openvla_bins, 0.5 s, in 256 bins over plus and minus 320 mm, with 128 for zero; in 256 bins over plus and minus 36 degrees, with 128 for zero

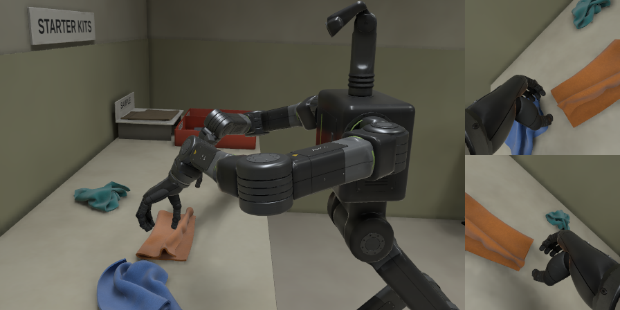R -144 93 1359, 2 96 29, -100 1 6, 45, tips 15 17 124, 21 77 125, 4 77 125, -12 77 122, -27 79 109. L -180 176 1085, 2 96 28, 99 3 -14, 45, tips 15 -17 124, 21 -77 126, 4 -77 125, -13 -77 122, -27 -79 109. Base. Camera 602, 4 -96 -29

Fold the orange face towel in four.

117 130 124 128 125 127 54 128 134 127 128 125 128 128 126 128 128 127 128 128 127 128 120 129 133 128 128 128 54 128 122 127 128 131 127 128 130 128 128 129 128 128 129 128 128 128 128
